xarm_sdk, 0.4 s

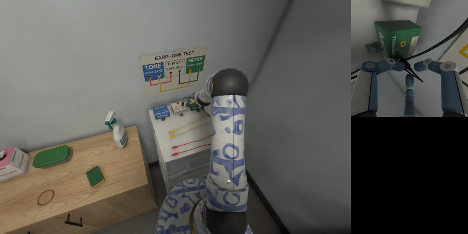R 709 -134 69, 74 -20 -64, 61 -19 77, 22, tips 0 -20 132, 16 10 132, -16 10 132. Base. Head -9 48. Camera 18 139 693, 66 -10 -74, -16 -99 0
arm.set_servo_cartesian([709.3, -134.5, 69.2, 130.0, -0.8, 74.1])
arm.set_gripper_position(134)
arm.move_thumb(0.0, -19.5, 132.3)
arm.move_index(16.3, 9.7, 132.2)
arm.move_middle(-16.4, 9.6, 131.9)
base.move(0.0, 0.0, 0.0)
head.move(-8.9, 48.1)

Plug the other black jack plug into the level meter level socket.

arm.set_servo_cartesian([704.2, -133.6, 71.4, 130.0, -0.8, 74.1])
arm.set_gripper_position(152)
arm.move_thumb(0.0, -21.5, 132.6)
arm.move_index(17.5, 9.7, 132.5)
arm.move_middle(-17.4, 9.8, 132.5)
base.move(0.0, 0.1, 0.0)
head.move(-9.1, 48.1)
